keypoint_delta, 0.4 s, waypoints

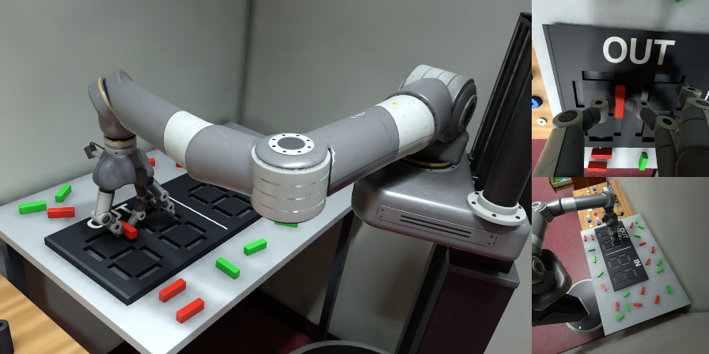R -229 586 812, 2 100 2, 59 -2 81, 10, tips 0 -19 175, 30 98 176, 0 15 177, -30 98 175. Camera 1439, 5 48 88, 99 -11 0

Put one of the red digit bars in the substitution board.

R499508498508500513495500496t500510496i500500500m500484493r500501499
